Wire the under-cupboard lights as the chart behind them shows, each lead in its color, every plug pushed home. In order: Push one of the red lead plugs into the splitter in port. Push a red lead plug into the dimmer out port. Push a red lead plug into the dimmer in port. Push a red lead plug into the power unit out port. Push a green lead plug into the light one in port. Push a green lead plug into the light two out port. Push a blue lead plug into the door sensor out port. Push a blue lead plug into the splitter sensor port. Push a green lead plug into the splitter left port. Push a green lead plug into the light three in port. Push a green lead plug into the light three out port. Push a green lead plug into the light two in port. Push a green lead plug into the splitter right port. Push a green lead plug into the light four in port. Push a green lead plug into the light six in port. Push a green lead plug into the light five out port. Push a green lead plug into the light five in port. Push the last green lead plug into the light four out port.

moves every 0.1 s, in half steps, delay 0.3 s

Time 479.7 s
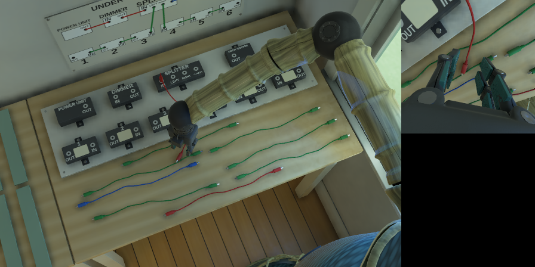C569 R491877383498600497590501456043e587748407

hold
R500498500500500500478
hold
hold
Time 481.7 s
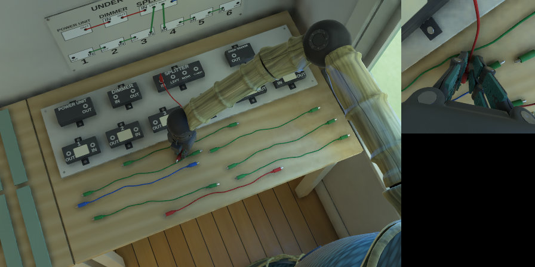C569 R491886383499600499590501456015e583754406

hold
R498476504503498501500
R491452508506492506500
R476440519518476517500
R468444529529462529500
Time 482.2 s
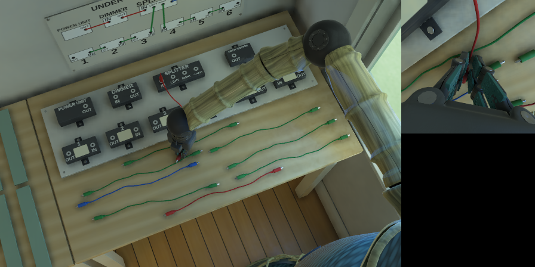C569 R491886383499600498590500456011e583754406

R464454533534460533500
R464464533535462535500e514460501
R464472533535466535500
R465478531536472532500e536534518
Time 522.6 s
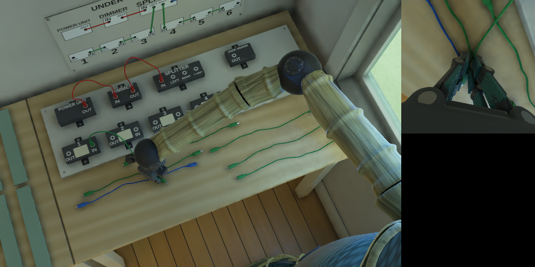C569 R468886360499600501551499586011e570776398

R472452524557530513500
R470460527565528515500
R467466531569522517500
R467470534571514520500e420476436
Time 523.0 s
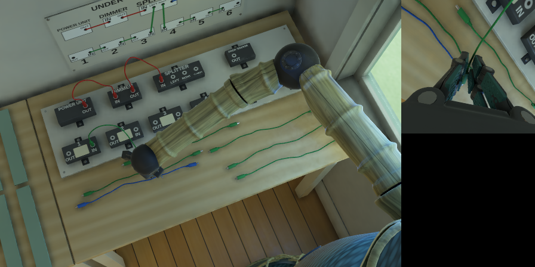C569 R466876362496598519561488579011e566766397

R462474534568500527500
R459476536563488535500
R457480537552476543500
R456484536542466550500
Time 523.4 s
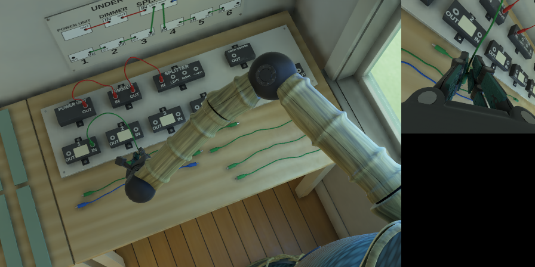C569 R458868370488572568576463553011e549757385

R458490535530460554500
R460496531521456555500
R464502529513458553500
R464508529508464551500
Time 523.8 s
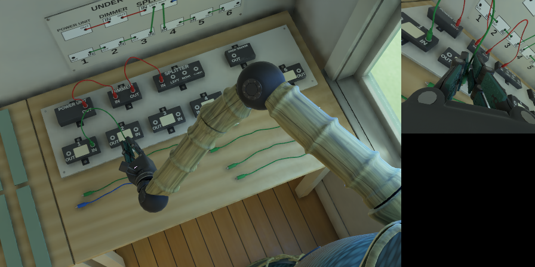C569 R448864378455535582578471556011e542756378

R464516529504472542500
R465524528503480528500e502554496
R474526523502488515500e498542492
R483524515e494526490
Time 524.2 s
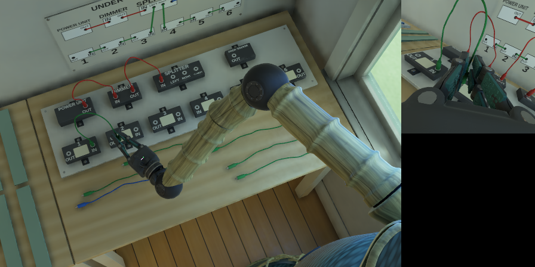C569 R440864384428508569568492573011e546765382

R491512508e497512495
R497504502
hold
hold
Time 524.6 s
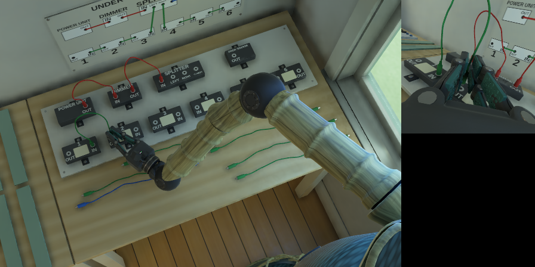C569 R434869389421497561561500579011e545774380

R502508499
R502516499
R499518498
R500518500e512528504
R500522500e520536509
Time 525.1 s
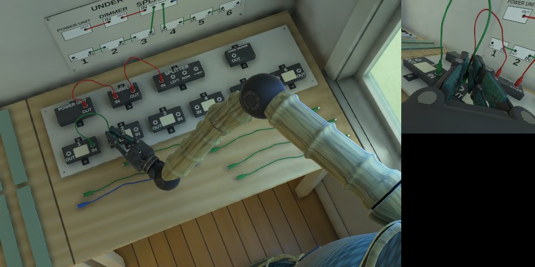C569 R434870389421497561561500579011e545775380

R500526500e515534505
R500526500e508524502
hold
R500510500
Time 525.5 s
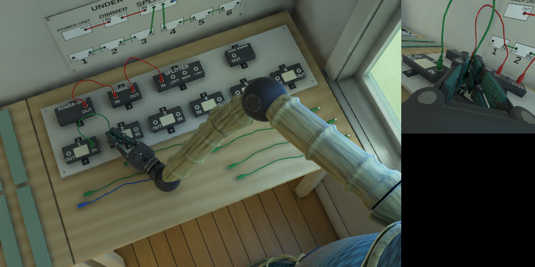C569 R434873389421496562562500579011e547781381

R500502500
R502500499
hold
hold
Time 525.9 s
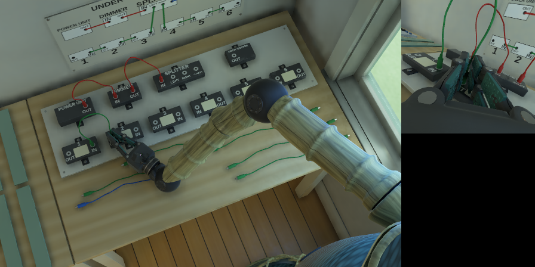C569 R434874389421495561561500579011e548783381

R501500497499500498513
hold
hold
hold
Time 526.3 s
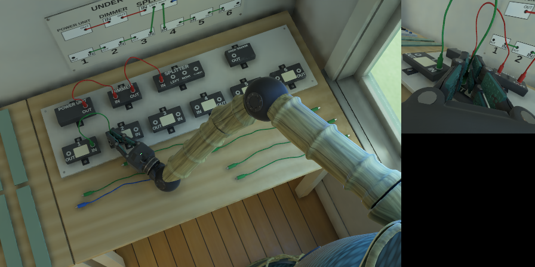C569 R434874389421497561561500579011e549782381

hold
R502500499
R509500495
R514500489
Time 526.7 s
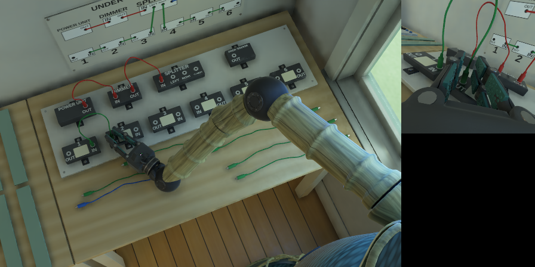C569 R434874389421497561561500579024e549782381

R518494487
R519484489
R534476482496492493500
R558474468490478480500
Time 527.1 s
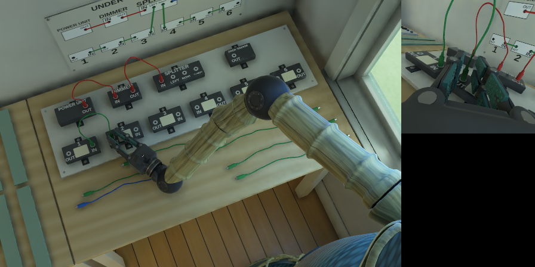C569 R436874387421498561561500579024e549781382

R573474463485464467500e545374548
R577480465482454459500
R572486468484450454500
R569494470487448447500
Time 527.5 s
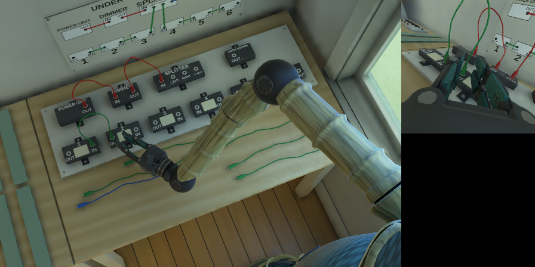C569 R446869382415509552552498585024e554771388

R566494474492450444503e527364495
R567498476497452441500e513374478
R567500476501456436508e490380457
R565502480505462434500e464386436
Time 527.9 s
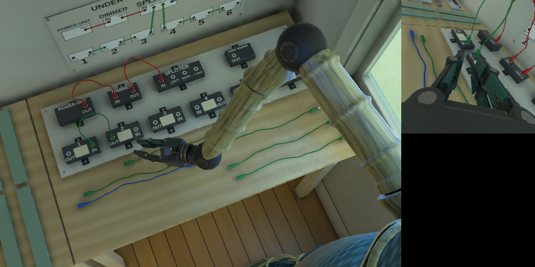C569 R462867375412544517517494598024e564741395

R563506481508470432506
R561510484512474430500
R547508488510482443500
R523502496506492471500
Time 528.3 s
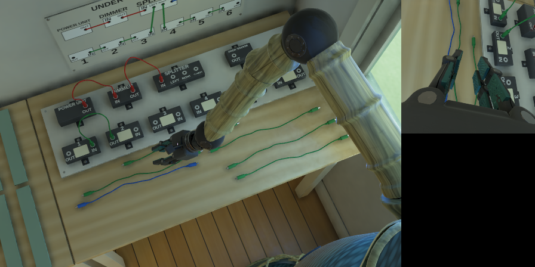C569 R475867371434575497487492599033e562716386

R507502500503498489500
R505504501502500492503
R520510495505496474500e466496460
R538518489509492453500e442502435
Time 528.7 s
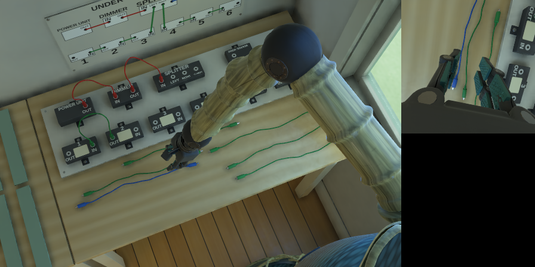C569 R485868368467594497471493595039e550704370

R539528488510492450500
R532534490507496461500
R521536497503498477500
R511532498
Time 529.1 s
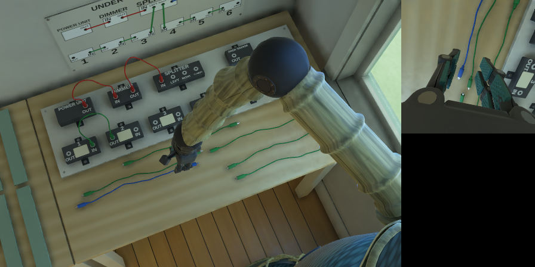C569 R491872367490600500466497594042e543703362

R503520498501500497500
hold
hold
hold
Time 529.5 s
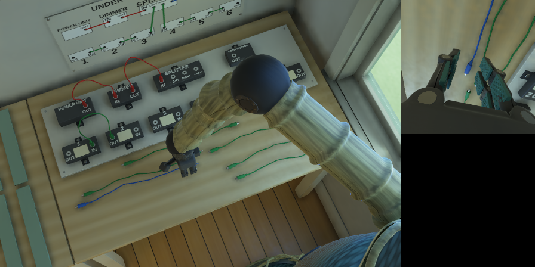C569 R495879366504600502465500594042e535709355

R503500501
hold
hold
R501500502
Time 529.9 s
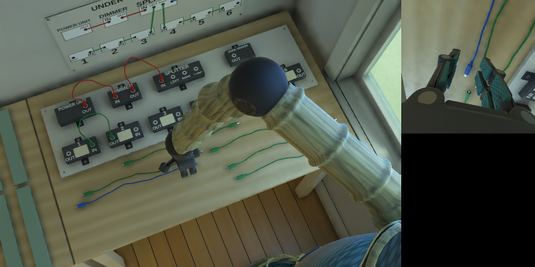C569 R495879366505600502465499594042e534710355

hold
hold
hold
R496514505500508500475
R491530512501516497500
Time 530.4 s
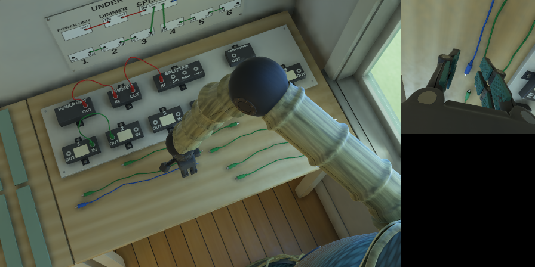C569 R495879367505600502465499594042e534710355

R495530510501512497500
R496520505
R499514498500502500500e501514509
R499512498e503514512
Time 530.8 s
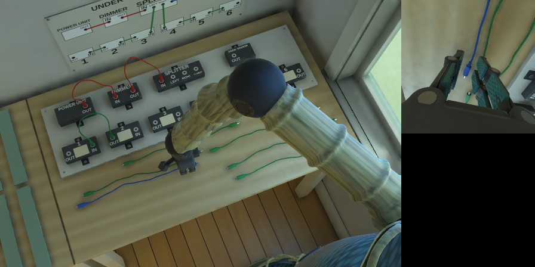C569 R494882368506600502470500596017e533714355

R501510502e502508508
R500508500500500500483e498506501
Re497504499
hold
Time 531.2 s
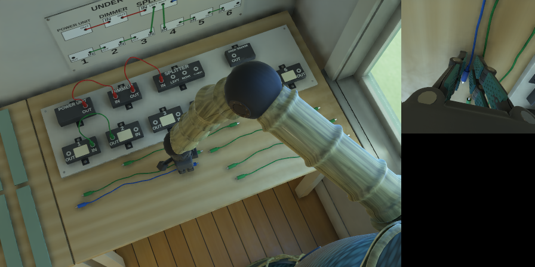C569 R494886368506600502473500596017e532717357

hold
hold
hold
hold
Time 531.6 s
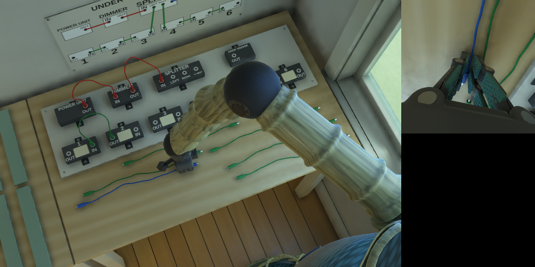C569 R494887368506600502473500596011e532718357

hold
R500500500
R498500501
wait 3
R520484502
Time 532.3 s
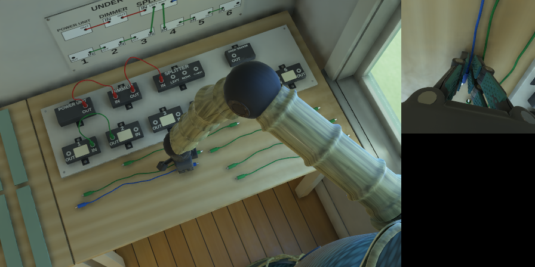C569 R493887369506600502473500596011e532718357

R543470509501500502500
R574466518503502505500
R603468524505506509500
R619472527506510513500
R624476531506512513500
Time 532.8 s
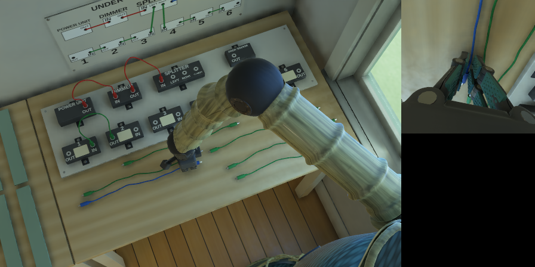C569 R498884369505600502473499596011e534714357

R627480536507512515500e542466526
R627482540510514517500e555474544
R626484543511516519500e568482562
R626484543511516519500e580490571
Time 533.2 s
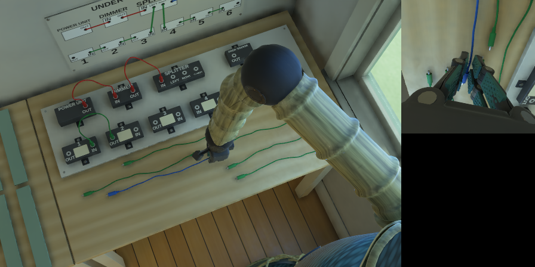C569 R522878375496600506480493598011e540703359

R625484544511518522500e592496580
R622484548512518523500e607504585
R617486551515520526500e624510589
R613488551515522526500e639518587
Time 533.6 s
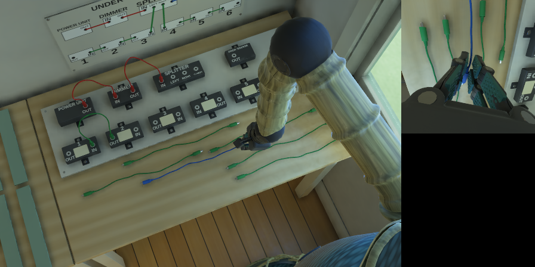C569 R550874385483597515493484598011e556698372

R605488554515522528500e648520579
R597488556515522528500e653524569
R587488560516524530500e656530558
R577486566518526534500e662534547
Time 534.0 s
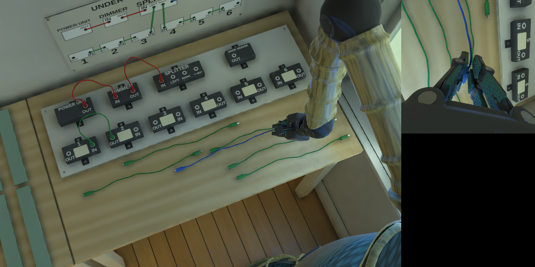C569 R576871396468590528512474596011e583700391

R565486573521528539500e663544538
R546486584524532544500e659558531
R525486592524536548500e644572523
R491486597525536550500e612584519
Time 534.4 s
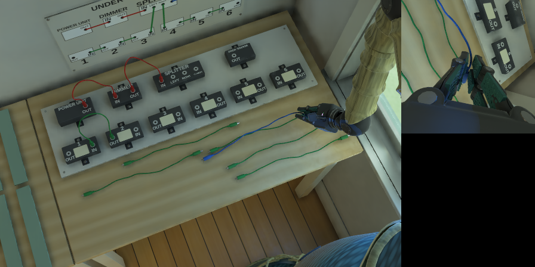C569 R595868409454577545535469588011e618706404

R456488597527536549500e568592520
R425490589524534544500e524594521
R403492579521530539500e487590522
R498496501500500500500
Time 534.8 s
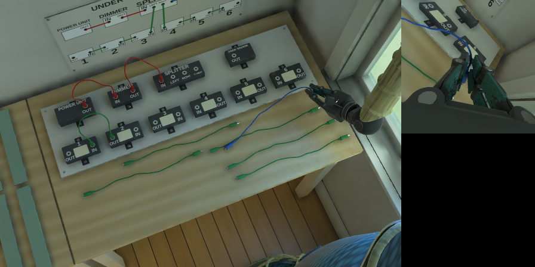C569 R600865429447549569566474570011e648720410

hold
R497500502500500500500
R496500500
hold
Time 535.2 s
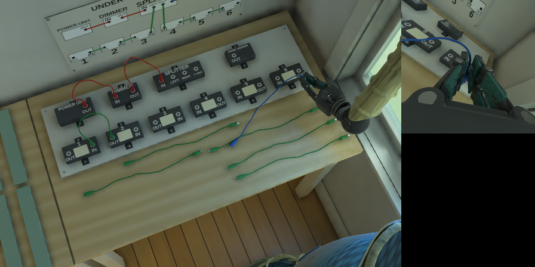C569 R596864436448538577576478561011e651727411

hold
hold
hold
hold
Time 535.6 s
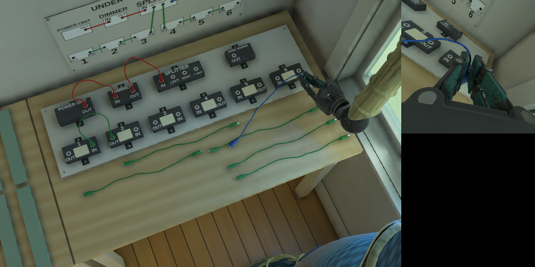C569 R595864437448538577576478561011e651727411

hold
R502500499
hold
hold
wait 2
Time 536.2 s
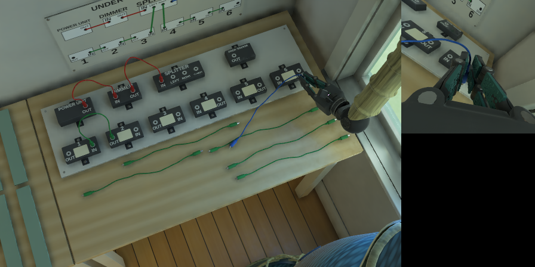C569 R595864437448538577576478562011e651727411

hold
hold
R479498501510506497500
R458496504522512489500
R438494509535518481500e401546518
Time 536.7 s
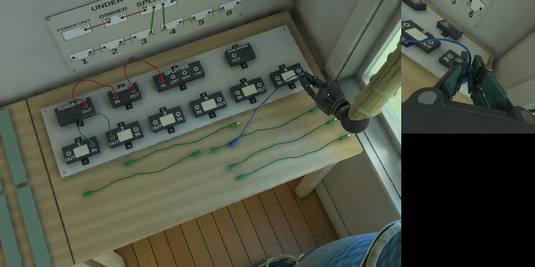C569 R595864437448538577576478562011e651727411

R423490516547524477500e379564517
R411488523552528478500e373580511
R403488528551526488500e378584503
R393490536539520507500
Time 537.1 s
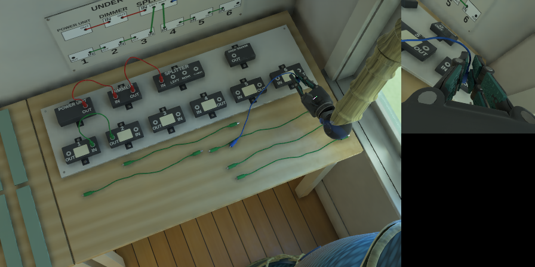C569 R586863439460526588578460548011e639733414

R390492543521514527500
R395494547499508545500
R406500550485502556500e511530503
R419506551476498557500e518522503
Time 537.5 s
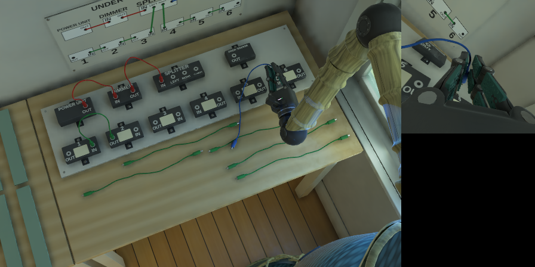C569 R564861446477498597583448518011e615749415

R430514554474496550500
R446522554479496536500
R461526552488496519500
R476524542493498509500
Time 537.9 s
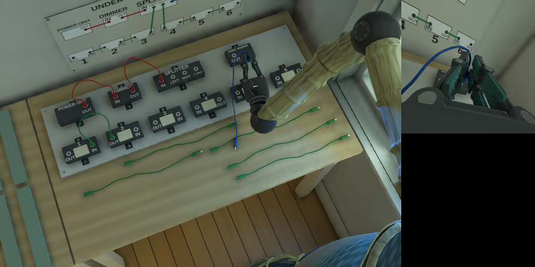C569 R546861456481500598596481518011e615758415

R487520529
R495508515
hold
hold
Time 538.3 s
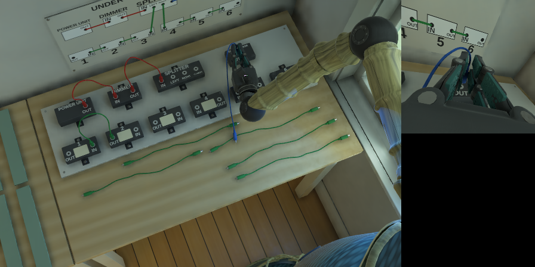C569 R537866466479506598598500521011e616764415

hold
hold
hold
R499500498
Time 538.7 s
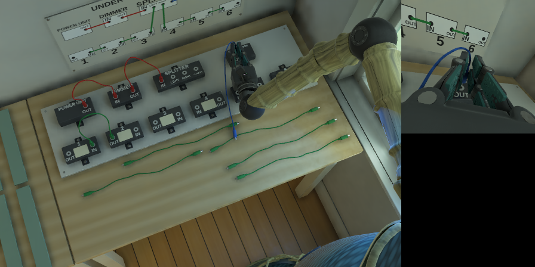C569 R536867468479507598598501521011e615764415

R497500499
hold
hold
hold
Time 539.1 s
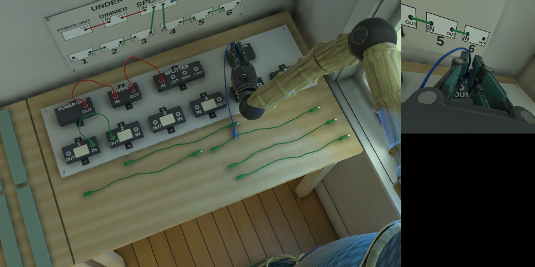C569 R536868468479507598598501521011e615765415

R501500497
R503504498
R502510499
R500516500
R499518498
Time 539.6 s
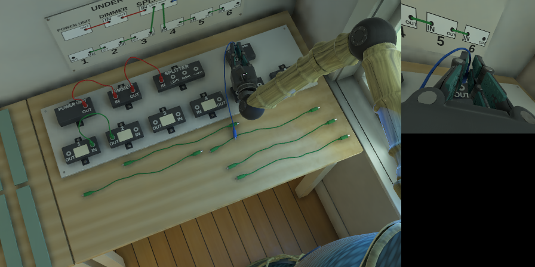C569 R536868468479507598598501521011e615765415

R499516498
R501520497e489510497
R501524497
R499524498
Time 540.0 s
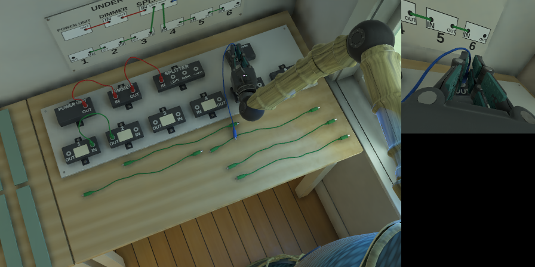C569 R536870468479506598598501521011e614767414

hold
R501508497
R501500497
R499500498
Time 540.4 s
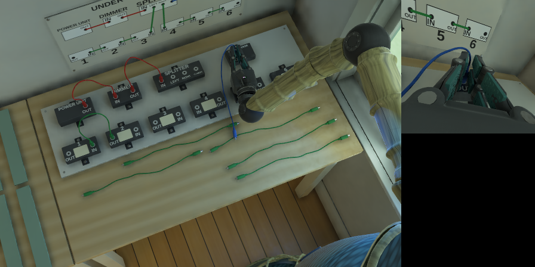C569 R536872468479505598598501521011e613769414

R501498497
hold
hold
R499500498500500500500
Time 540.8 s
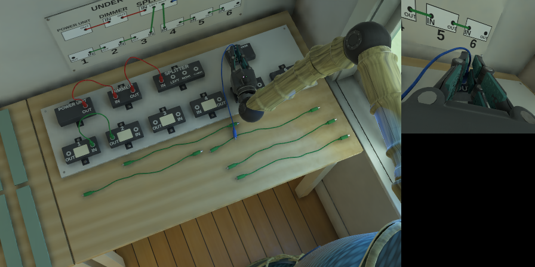C569 R536872468479506598598501521011e613768414

hold
hold
hold
R500500500500500500513
hold
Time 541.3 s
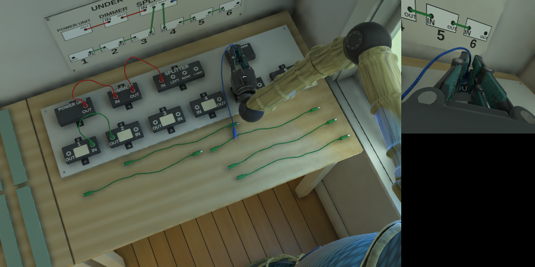C569 R536872468479506598598501521011e613768414

hold
hold
R499498498
R500498496
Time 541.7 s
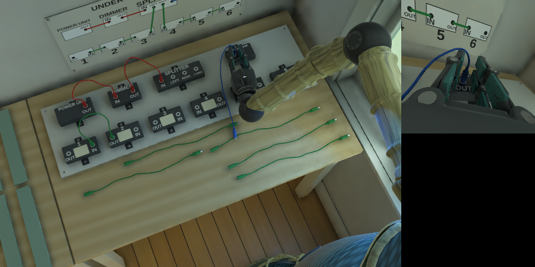C569 R536873468479506598598501521024e613768414

R501498490499500498500
R501498483
R503494477
R504486476
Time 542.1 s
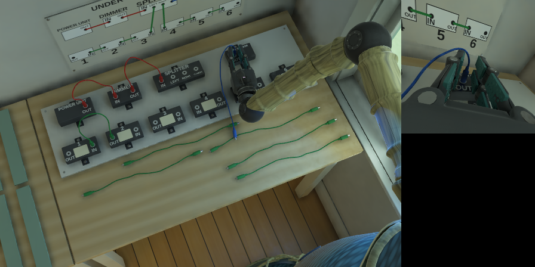C569 R536872468479506598598501521024e613768414

R507474465498496497500
R516464437488490488500
R522462417478484476500
R523468418467478461500e528386500
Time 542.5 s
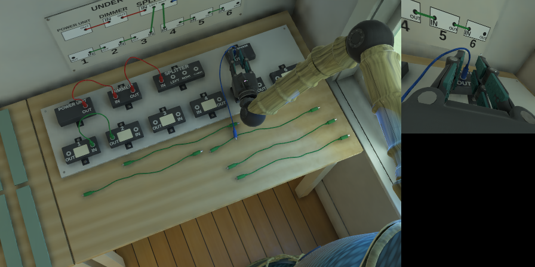C569 R537870463479507597598500521024e614767414

R522478428459476452500e521372492
R522486435455478448500e511372484
R522494440452486447500e488378477
R522494443451498453500e465386470
